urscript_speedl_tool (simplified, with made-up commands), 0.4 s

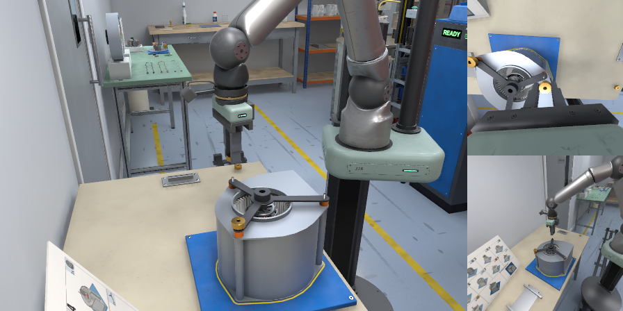R -9 341 740, 0 100 1, -37 0 93, 23. Base. Camera 586, -1 42 91, 100 2 0

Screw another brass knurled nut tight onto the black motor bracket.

speedl(in_tool([0.006, -0.007, 0.005, 0.00, 0.00, -0.05]), a=5)
rq_move(255)
set_base([0.000, 0.000, 0.000])
